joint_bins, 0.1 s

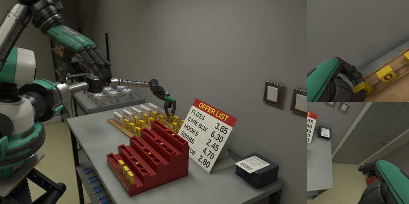R joints 138 44 -66 82 -93 115 -143, 455 -235 499, 0 0 -100, 100 0 0, 96, tips 15 -12 123, 21 106 124, 4 106 125, -13 107 122, -28 104 102. L joints 109 59 -115 47 84 -49 35, 625 625 59, 0 0 -100, -76 -65 0, 14, tips 15 -32 125, 24 -60 126, 6 -62 125, -10 -40 66, -22 -40 59. Torso joints 214. Base. Camera 698 -833 660, -11 93 -34, 99 11 -1

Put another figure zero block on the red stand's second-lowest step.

128 128 128 128 128 128 128 255 128 128 128 128 128 128 128 128 128 128 128 128 128 128 128 127 128 128 127 128 128 128 0 128 128 128 128 128 128 128 129 128 128 128 128 128 128 128 128 128 128 128
